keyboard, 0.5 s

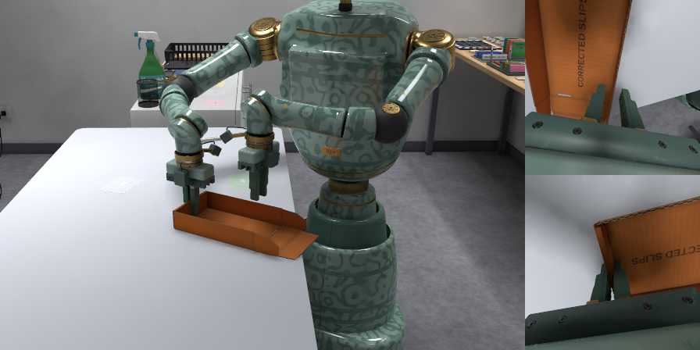R -174 620 1333, 0 100 1, 88 0 -48, 6. L -9 568 1313, -2 100 -1, 54 2 84, 23. Base. Camera 1405, 0 37 93, 100 0 0

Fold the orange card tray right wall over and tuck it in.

R> x6 L> d20 r12 s26 k1 e19 j5 x8
